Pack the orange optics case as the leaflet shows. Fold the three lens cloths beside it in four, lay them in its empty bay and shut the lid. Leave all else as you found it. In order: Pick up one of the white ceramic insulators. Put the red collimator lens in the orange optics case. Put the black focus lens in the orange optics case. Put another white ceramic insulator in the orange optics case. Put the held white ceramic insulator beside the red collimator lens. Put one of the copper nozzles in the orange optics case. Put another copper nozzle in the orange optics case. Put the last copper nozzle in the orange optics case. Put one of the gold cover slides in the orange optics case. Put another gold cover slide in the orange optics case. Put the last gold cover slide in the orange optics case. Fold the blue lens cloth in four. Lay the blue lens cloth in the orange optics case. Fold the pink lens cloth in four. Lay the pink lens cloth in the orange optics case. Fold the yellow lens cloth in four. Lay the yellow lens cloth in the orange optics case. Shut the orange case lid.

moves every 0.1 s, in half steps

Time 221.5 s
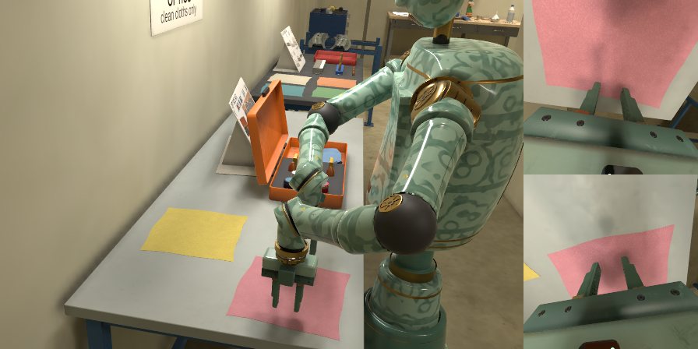C523 R528672514501600500596499472038e543600582 L516673469500600500596500473037e552588414

hold
hold
hold
hold
R500512500 L500512500500502500500
R500526500 L500524500
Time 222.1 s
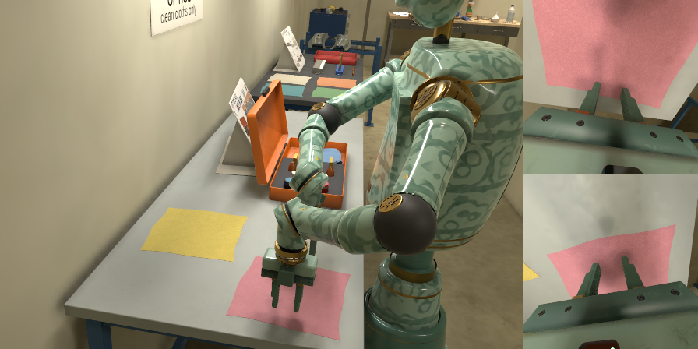C523 R528673514500600499596500472038e544600582 L516673469499600500596501473037e552589415

R502528499 L502526499
R503524501 L502522499499500498500
R503520501 L500516500
R500516500 L500512500
R500510500 L500510500
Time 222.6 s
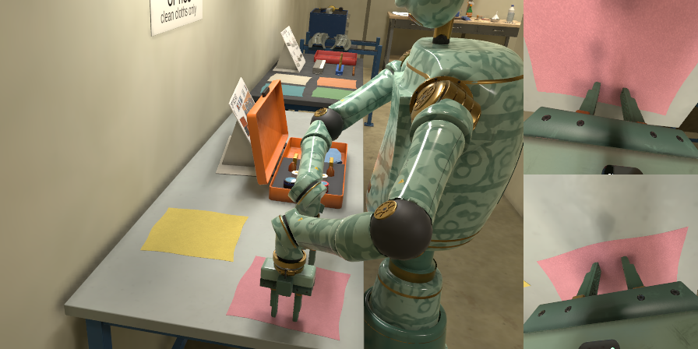C523 R528680514500600500596500472038e546604580 L516679469500600500596500472037e551592416

R500506500 L502506499
R500504500 L502508499
hold
hold
R500502500500500500490 L502506499500500500490
R500502500500500500490 L502506499500500500490
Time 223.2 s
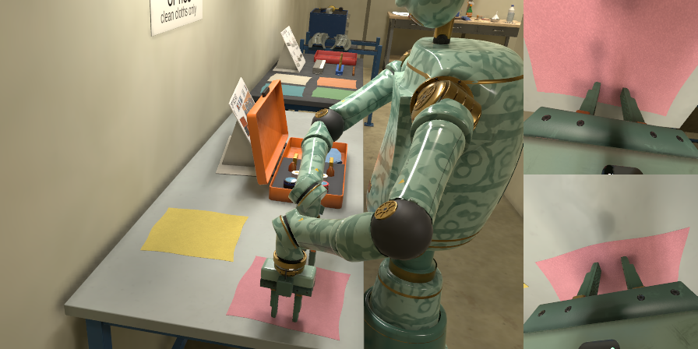C523 R528681514500600500596500472029e546604580 L516679469500600500596500472035e551592416

R500502500500500500490 L502506499500500500490
R500502500500500500490 L500506500500500500492
R500502500500500500503
R498502501500500500493 L500506500502500499490
L500506500502500499490
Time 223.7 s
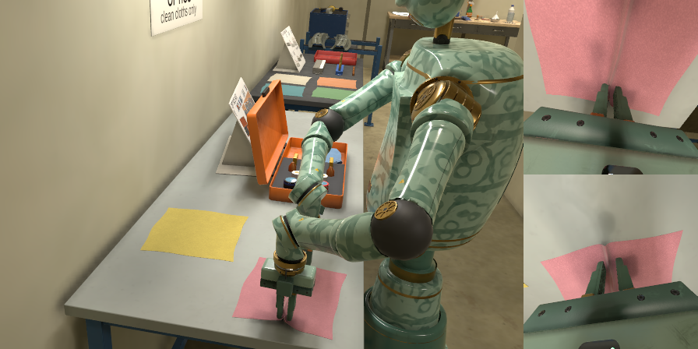C523 R528681514500600499596500472012e546604580 L516679469500600500596500472011e551592416

L502506499500500500503
hold
R500502500500500500494 L502506499499500498493
R500502500500500500494 L502506499499500498493
R501502502500500500495 L502506499500500500500
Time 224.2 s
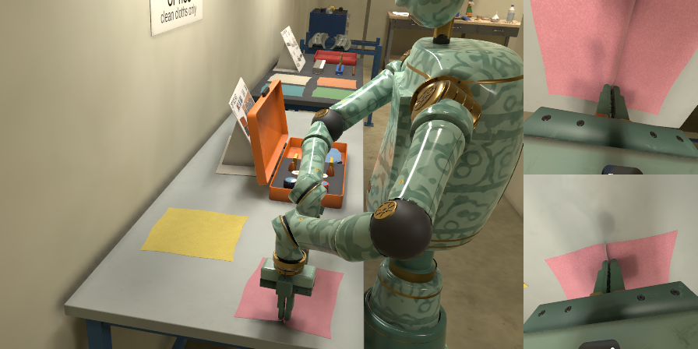C523 R528681514500600499596500472002e546604580 L516679469500600500596500472004e551592416

hold
hold
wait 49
R500494500 L502496499
R501484502502500499500 L502488499
R503472501 L502474499500500500495
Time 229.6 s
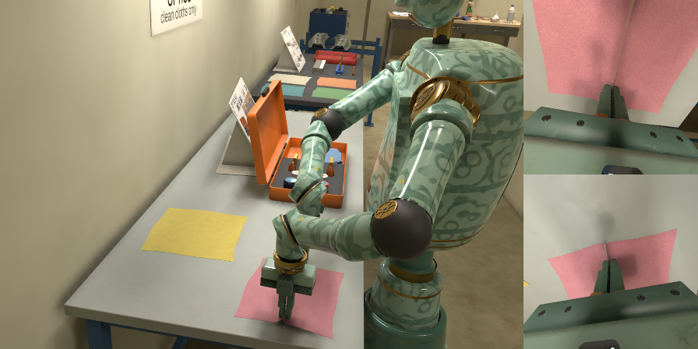C523 R528679514500600500596500473002e546603581 L516678469500600500596500472003e552591416

R504464501 L502462499
R504458501 L502456499
R504454501e489482510 L504454501
R504450501500498500500 L506450500
R507450502 L508448499500498500500
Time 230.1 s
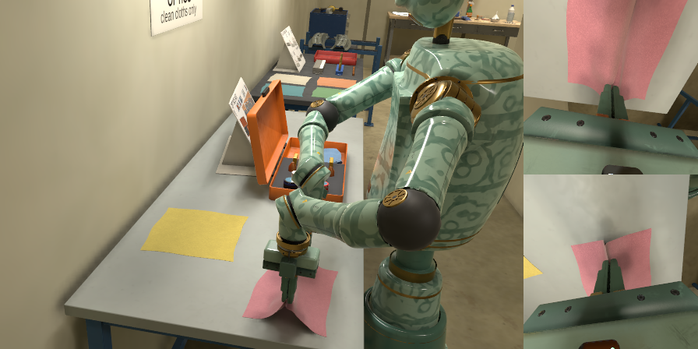C523 R529668514500600499596500473002e542598583 L517667469500600500596500472002e553585413

R507450502 L508448499
R507450502 L506450500
R507448502502498499500 L507450502
R509450507 L508450505499498498500
R513456523 L515456522
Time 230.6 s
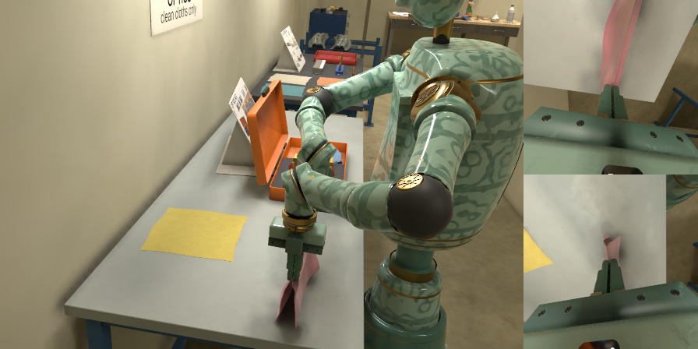C523 R531654514500600500597500474002e538590586 L519653469500600500596500474002e555578410

R516464543500498500500 L520464542500498500500
R520480561e492496560 L524478559500498500500
R522492571501496497500e498502569 L528490571500496500500
R523498575e501500572 L529496574
R523496575502496499500e503496573 L528496575500498500500
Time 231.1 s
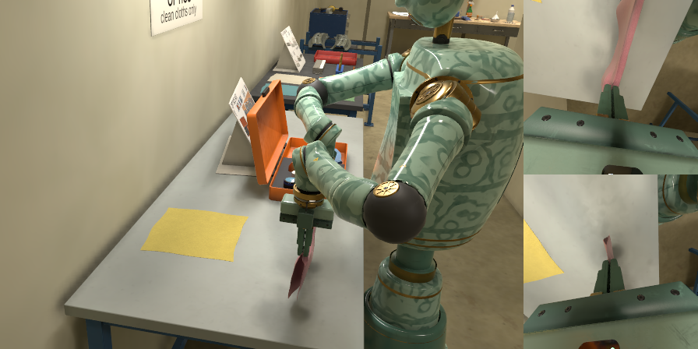C523 R536648530500600499597500476002e536588602 L525647485500600500597500476002e546585417

R523498575 L529498574499498498500
R523498575502498499500 L529496574499496498500
R523498575502498499500 L527496573
R521500573502496499500 L526498571502498499500
R517502564 L523502564
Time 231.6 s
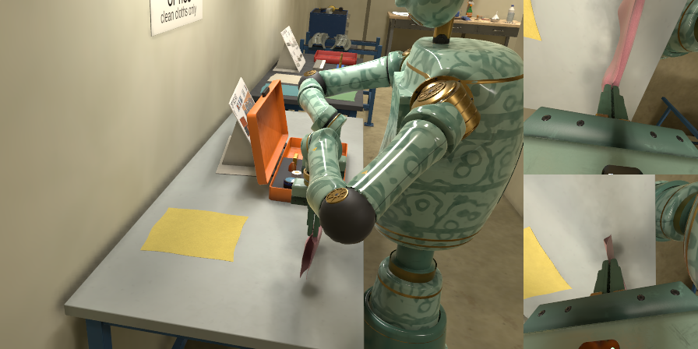C523 R542648550500600500598500479002e540586622 L532647505500600500598500479002e532596433

R516502554 L520502554500498500500
R514502550 L518502549
R513504548500498500500 L516502550
R513506548 L517504551502498499500
R513504548 L517504547
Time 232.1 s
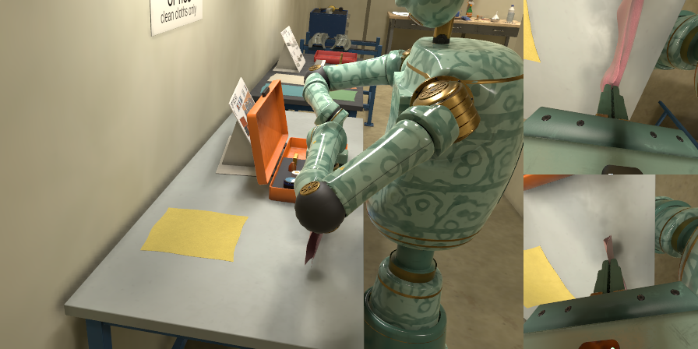C523 R546649565500600500598500481002e545584636 L537648519500600500598500480002e524600449

R511502541e525502538 L514502538
R508502527 L510502528
R505502513501498497500 L506500515
R501500504
R500500500500500500500 L499500498500498500500
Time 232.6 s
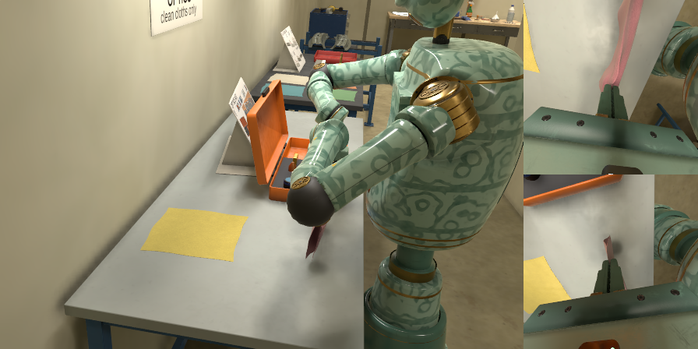C523 R548649571501600500598499481002e549584642 L539648525500600500598500480002e522602456

hold
hold
hold
hold
R500500500 L500500500
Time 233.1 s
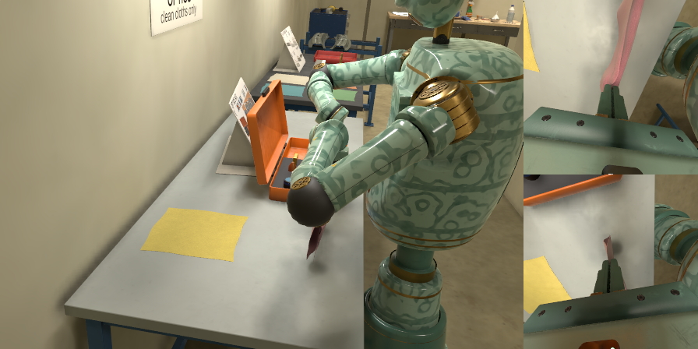C523 R547649571500600500598500481002e549584642 L539649525500600500598500481002e522602456

R492504503 L494504502e506508500
R484510504 L484510504e508512499
R472518504 L472518504e508512499
R462524507 L462524506e510514498
R454528508 L456528508
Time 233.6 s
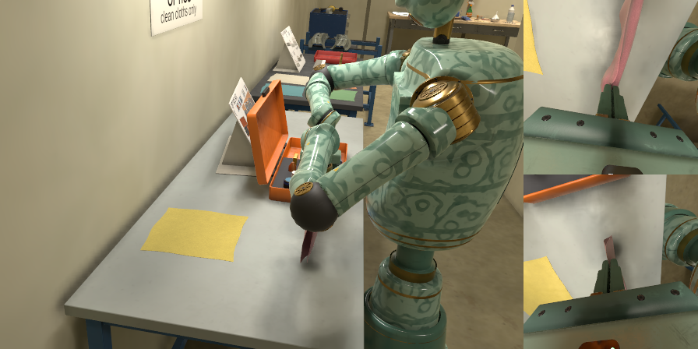C523 R542653572501600500598499481002e550586643 L533652526501600500598499481002e524604456

R452530509 L453532511
R452534509 L453536511
R450536510 L452538509
R450538510 L452538509
R452536509 L452538509
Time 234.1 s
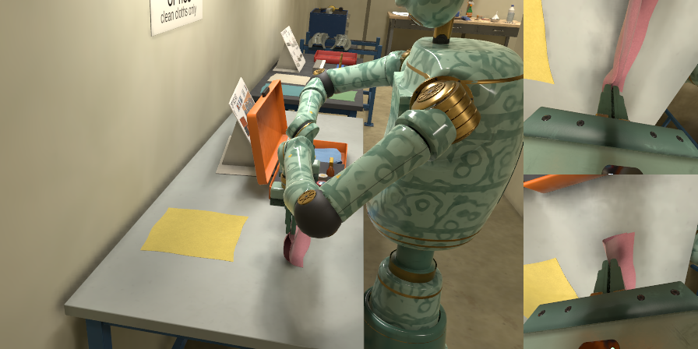C523 R528663575501600500598499481002e550589640 L520662529501600500598499481002e526609458

R452536509 L452538509
R454536508 L453538511
R454536508 L457538510
R458534507 L460534508
R463530505 L462530507
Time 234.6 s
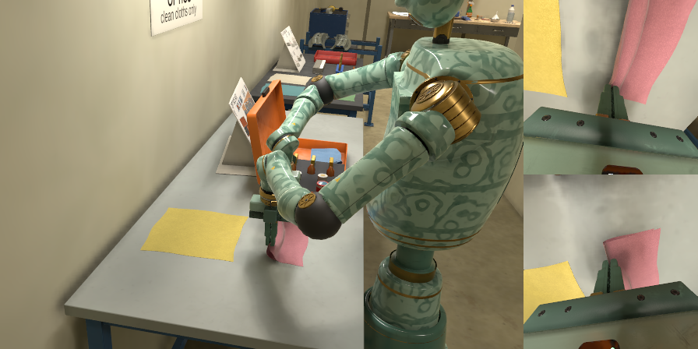C523 R517673577501600500598499481002e548593636 L508672531501600500598499481002e527612463

R468526505 L469526507
R474520505 L477522506
R482514504 L482514504
R488508502 L488508502
R492504501 L492504503
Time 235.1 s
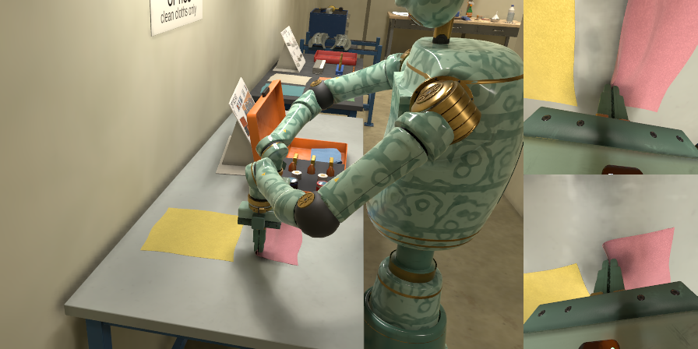C523 R509679578501600500598499481002e548595632 L501678532500600500598500481002e527614467

L496502501
hold
hold
hold
R500500500500500500518 L500500500500500500518
hold
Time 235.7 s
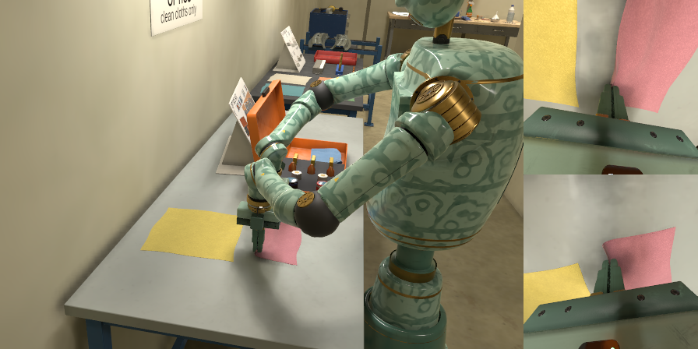C523 R509679579501600500598499481004e548596632 L500678533500600500598500481004e527614467

hold
hold
R496498501 L498498501
R490496502 L491498503
R484494502 L484496504
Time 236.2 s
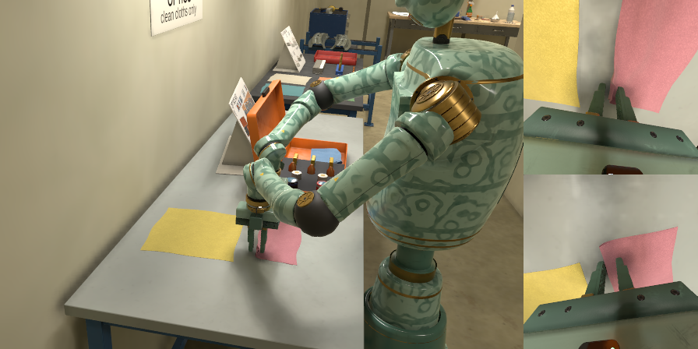C523 R507679579501600500598499481020e547595631 L499678533500600500598500481020e527613468

R484492504 L484492504
R488482502 L488482502
R492472503 L492470501
R496462501 L496462499
R500456500 L498458501
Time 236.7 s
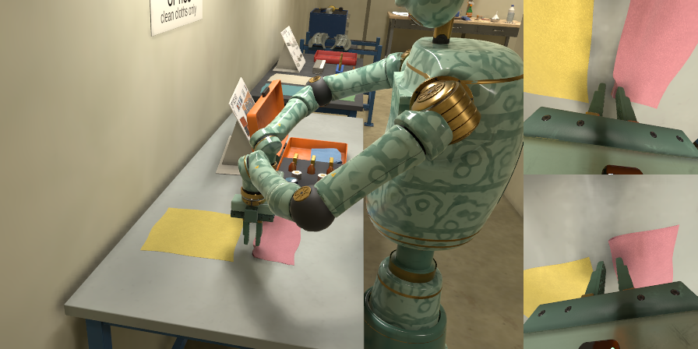C523 R504673579500600500598500481020e546592632 L496672533500600500598500481020e525611468

R502466499 L500464500
R500484500 Le498498501
R500496500 L500496500
hold
hold
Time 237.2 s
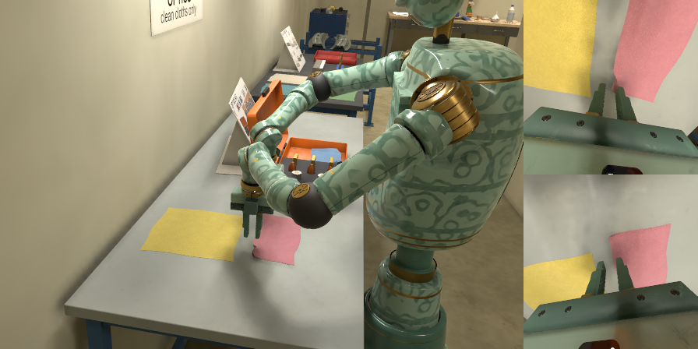C523 R504668579501600500598499481020e545589633 L496668534500600500598500481020e524609467

hold
R505498496500492500518 L498496488500500500504
R507496491500482500500 L493494475
R509496484501474502500 L486490461
R510494479501466502500 L483488453
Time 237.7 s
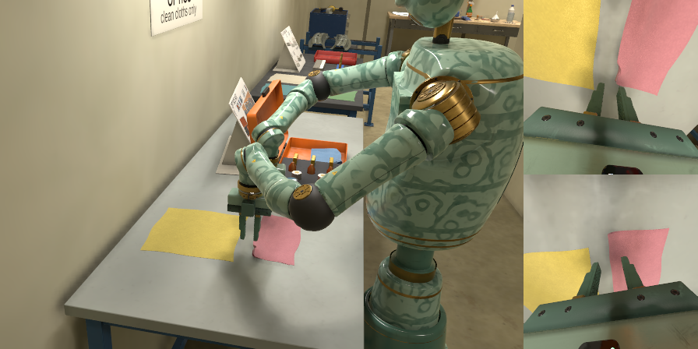C523 R506668577500600500600500496038e545588632 L494666527500600500598500481024e524608463

R511494479500462500500 L481486447
R511494479500462500500 L482488445
R511494479500462500500 L485490452
R511496479500462500500 L489492464
R514498480500462500500 L490494472
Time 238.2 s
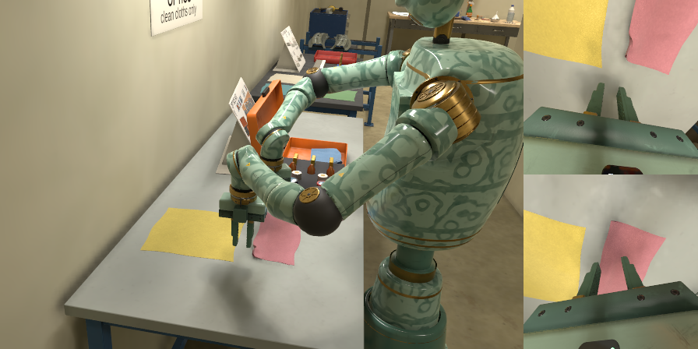C523 R509667571500600500595500532038e542586629 L490663515500600500598500481024e525605453

R512498481500462500500 L492496479
R511500479500464500500 L494498483
R511502477500464500500e494502485 L494498485
R511504479500462500500 L494498485
R511504479500462500500 L494498485
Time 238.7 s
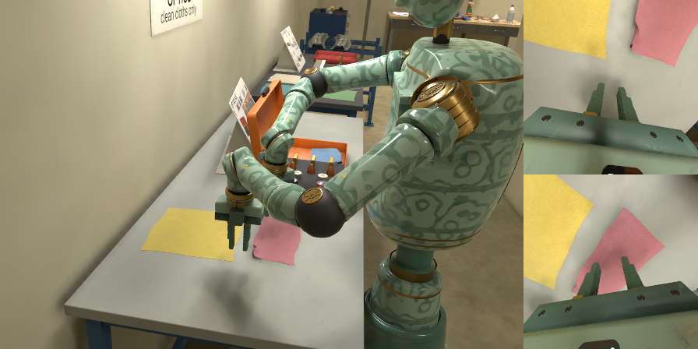C523 R512667565500600500577500564038e540585626 L488663511500600500598500481024e526604450

R511504477500462500500 L496500484
R511508479500464500500 L496500484
R511508479500464500500 L495498487
R511508479500462500500 L495498487
R511510477500462500500 L494500485
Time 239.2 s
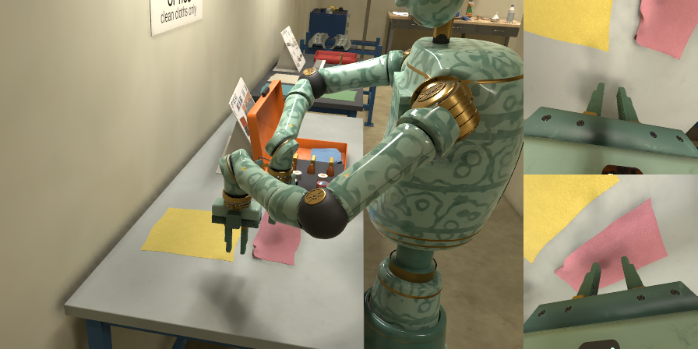C523 R514669560500600500553500585038e538584621 L486663507500600500598500481024e527603448

R511510477500462500500 L494500485
R511508477500462500500 L494500485
R510508479500464500500 L495498487
R509508484500472500500 L498498488
R507504489501480502500 L499500492
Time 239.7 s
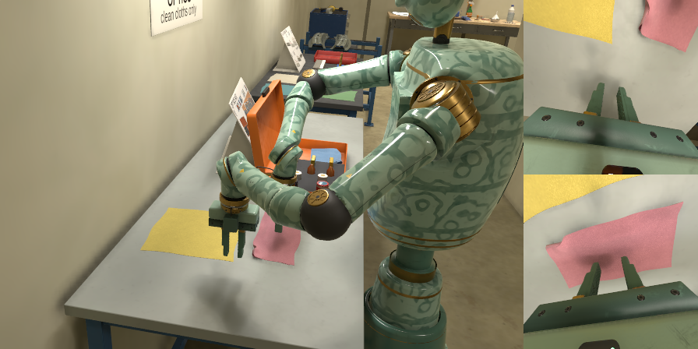C523 R517672554500600500521500598038e537584615 L485663503500600500598500481024e527602446

R504500494500488500500 L499500496
R503500497500496500500
hold
hold
R499512503500502500500
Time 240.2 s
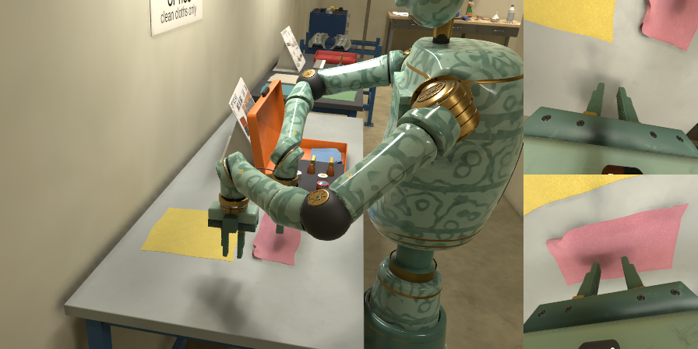C523 R517673553499600500517500598038e537584614 L485663503500600500598500481024e528602445

R498526505499504498500
R498528505499504498500
R499524504500504500500
R499520503
R499516503
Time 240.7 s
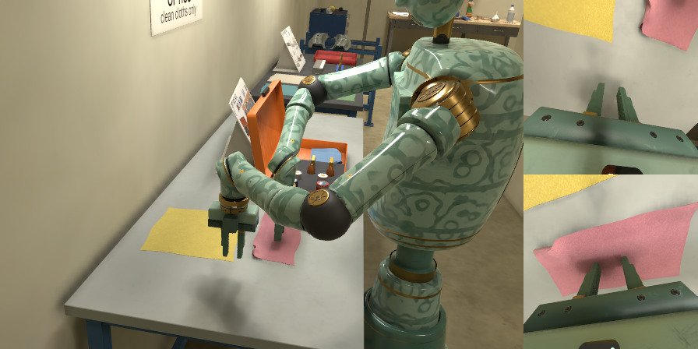C523 R516680554500600500520500598038e538588613 L485663503500600500598500481024e528602445

R498510501
R500506500
hold
hold
R500502500500500500490
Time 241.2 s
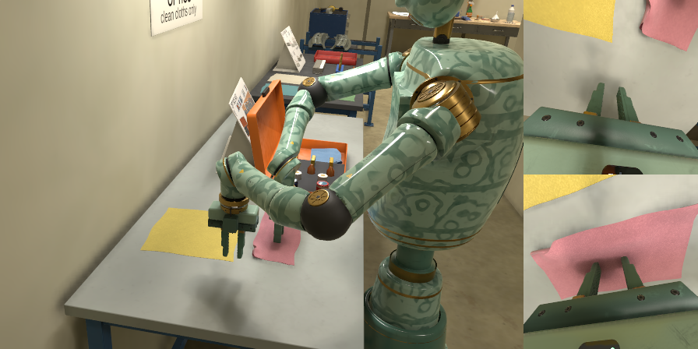C523 R516681555500600500520500598038e538589613 L485663503500600500598500481024e528602445

R500502500500500500490
hold
hold
R502502499500500500490
R502502499500500500490
hold
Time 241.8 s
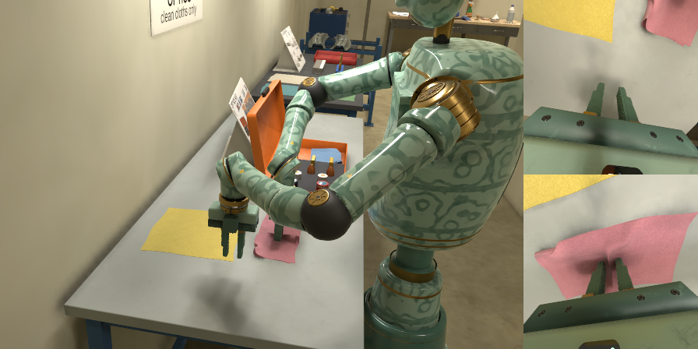C523 R516681555500600500520500598019e538589612 L485663503500600500598500481024e528602445

R503502501500500500503
R503502501500500500493
R500502500500500500490
hold
hold
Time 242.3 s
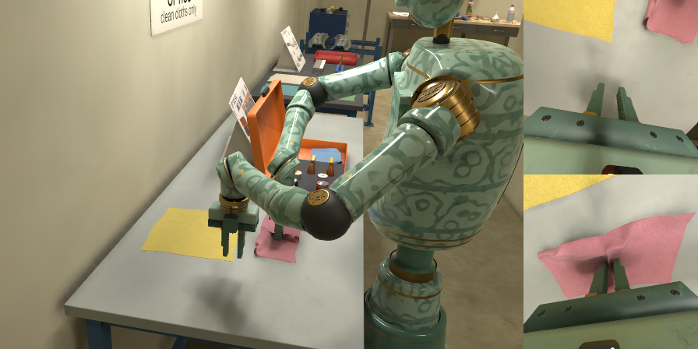C523 R516681555500600500520500598012e538589612 L485663503500600500598500481024e528602445

R502502499498500501494
R502502499498500501494
R503502501
hold
hold
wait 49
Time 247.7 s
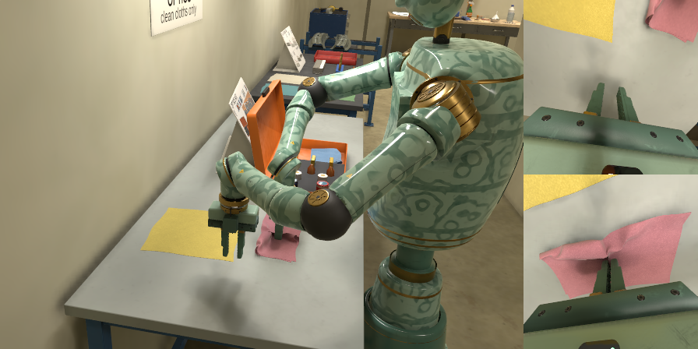C523 R516681554500600499520501598004e538589613 L485663503500600500598500481024e528602445

R503494501
R503486501501500497500
R500474500502500499495
R500464500
R502454499e496476512
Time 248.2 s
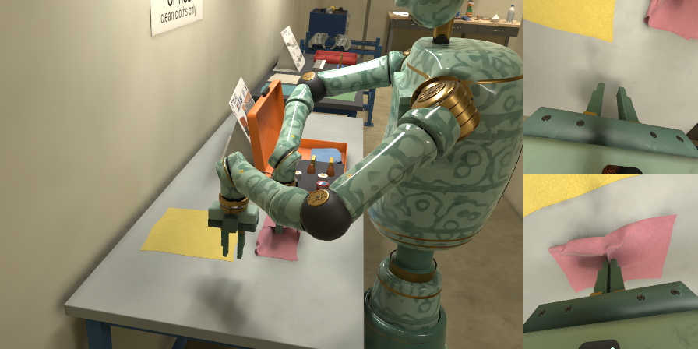C523 R516674555500600500520500598002e537586614 L485663503500600500598500481024e528602445

R502446499
R503444501
R503442501
R503440501
R504440501
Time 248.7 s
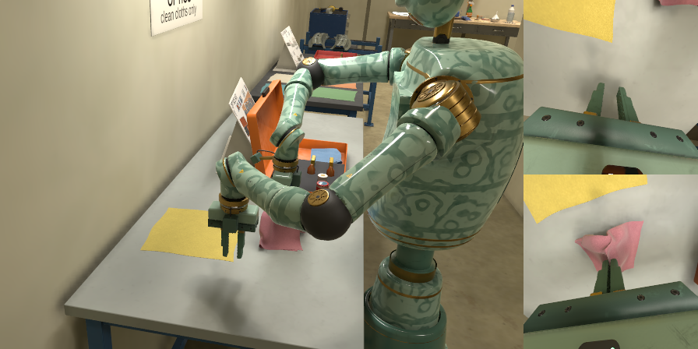C523 R517658555500600500520500598002e536576618 L485663503500600500598500481024e528602446

R506442504501502497500
R509444507501506497500
R513444512500512500500
R516448515500514500500
R514458514500514500500
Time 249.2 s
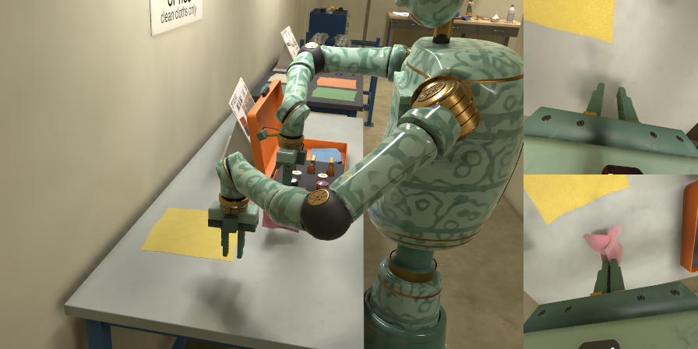C523 R520644557500600500529500596002e536566623 L485663503500600500598500481024e528602445

R510470509500510500500
R507484506
hold
hold
hold
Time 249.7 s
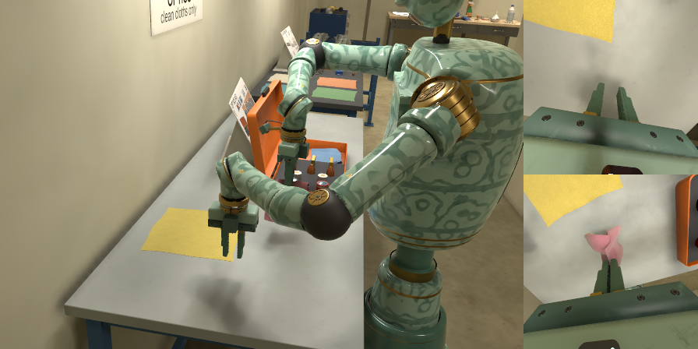C523 R520641559500600500532500595002e537564625 L485663503500600500598500481024e528602445

hold
hold
hold
hold
R506494515500506500500
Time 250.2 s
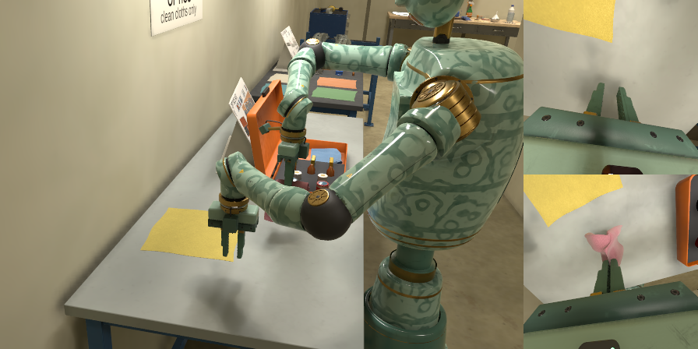C523 R521641559500600500532500595002e537564625 L485663503500600500598500481024e528602445

R512488532500510500500
R516482550500514500500e520494550
R521480563499518498500
R521478569501520497500
R522478571502520499500
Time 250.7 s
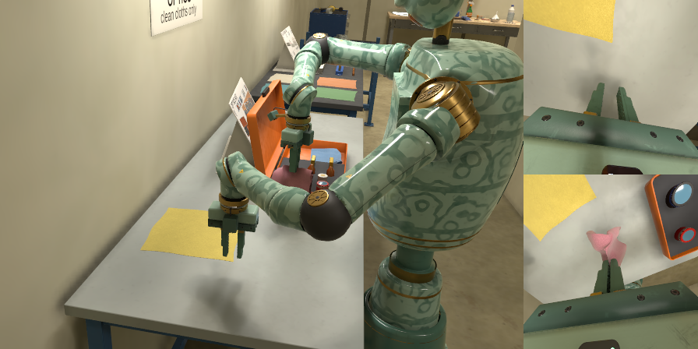C523 R525636574500600500547500588002e543561639 L485663503500600500598500481024e527602445

R522480571502522499500
R522482573500522500500
R521486575500524500500
R523490579502526499500
R523492581501526497500
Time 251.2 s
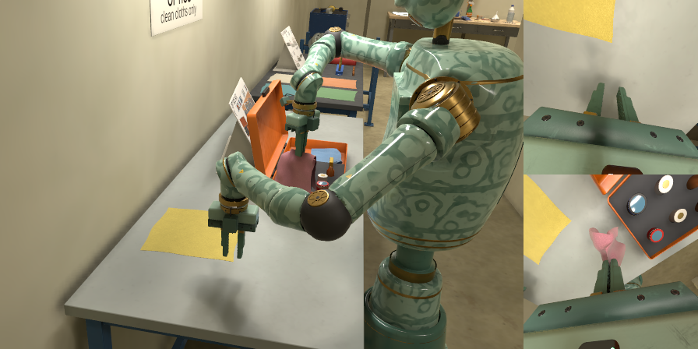C523 R531632595500600500565500576002e558558656 L485663503500600500598500481024e527602445

R521494582501526497500
R521498582502526499500
R521498582500526500500
R521498582500526500500
R520498584502526499500
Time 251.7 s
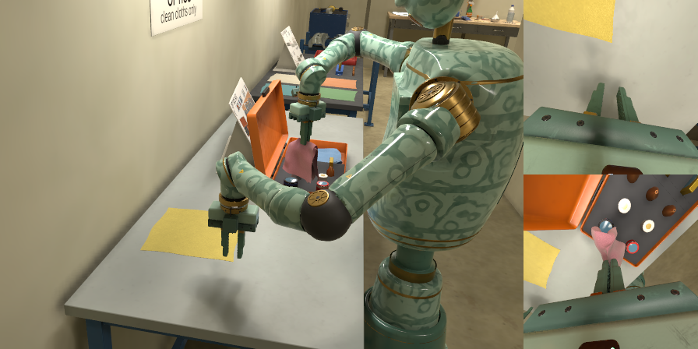C523 R537631617500600499582500557002e579559670 L485663503500600500598500481024e527602445

R522498584502526499500
R523498581502526499500
R525500580502526499500
R530500581502524499500
R531500580502522499500
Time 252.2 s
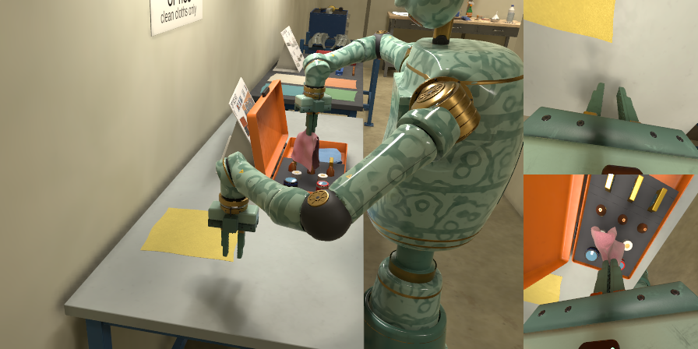C523 R543631637501600500592500538002e601561676 L485663503500600500598500481024e527602445

R533500577503520501500
R535502577502520499500
R535502577500522500500
R535500579500522500500
R535500579502520499500
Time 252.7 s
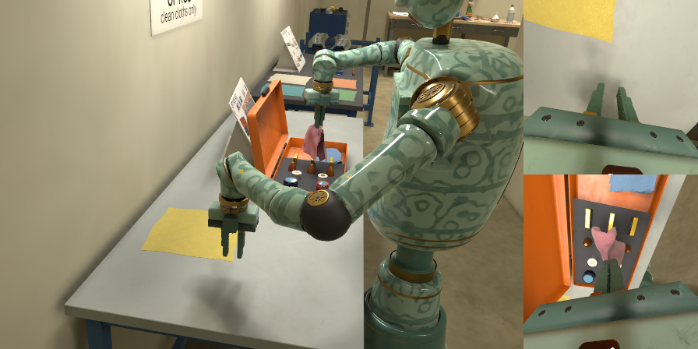C523 R553631661500600499598500518002e621565676 L485663503500600500598500481024e527602445

R535500577502520499500
R535502577502520499500
R533500577502520499500
R535500577502520499500
R535502577500520500500
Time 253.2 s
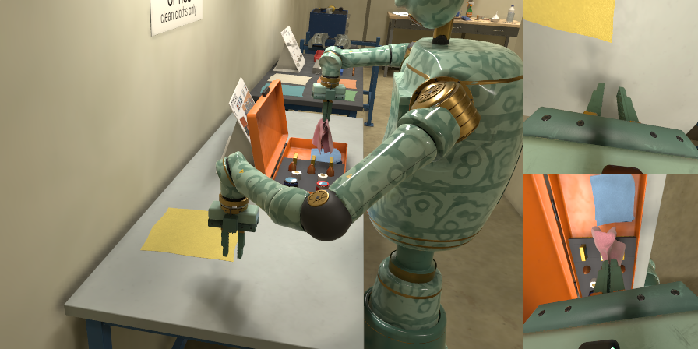C523 R562632680501600500600499500002e633567674 L485663503500600500598500481024e527602445

R536506574500520500500e524508491
R536510568502516499500e518514491
R534516558502514499500e515508494
R530520547502510499500
R529524538502508499500
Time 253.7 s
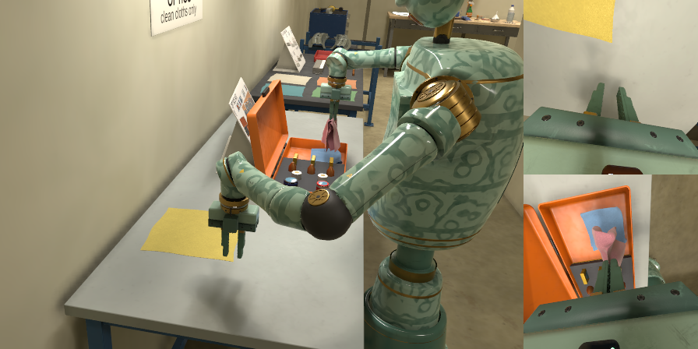C523 R571636697501600500599499486002e637569672 L485663503500600500598500481024e528602446

R530524536501506502500
R531526531501506502500
R524522525502506499500
R517516517
R508508510
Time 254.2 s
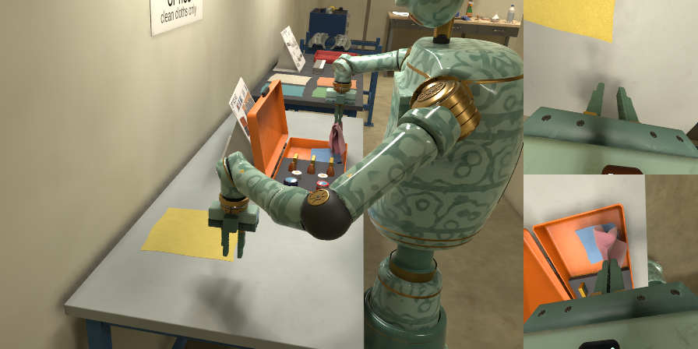C523 R578642705501600500598499481002e639569671 L485663503500600500598500481024e528602445

hold
hold
hold
hold
hold
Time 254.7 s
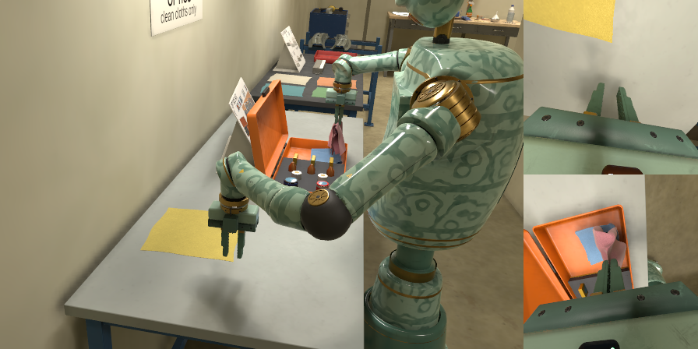C523 R578642705501600500598499481002e639569671 L485663503500600500598500481024e528602445

hold
hold
hold
hold
hold
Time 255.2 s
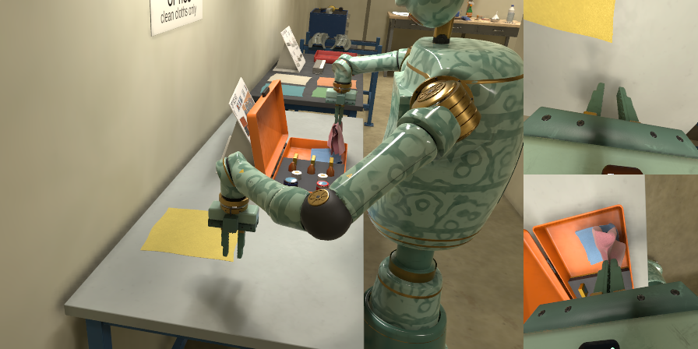C523 R578642705501600500598499481002e639569671 L485663503500600500598500481024e528602445

hold
R502512495499502503500
R503524490
R504528492e503510497
R503528497
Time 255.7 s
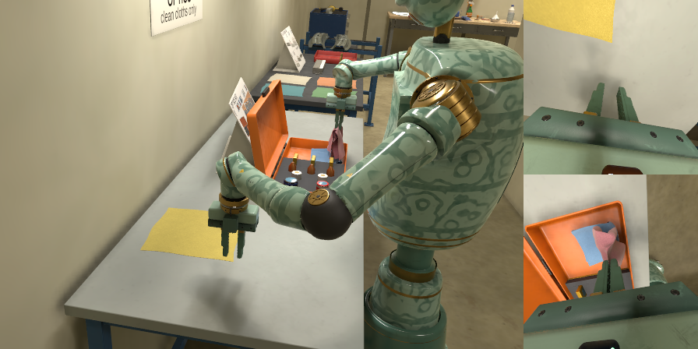C523 R579647704500600500598500480002e639570671 L485663503500600500598500481024e528602446

R498524501
R490520502 L502500499
R474516503
R460514508
R450518510
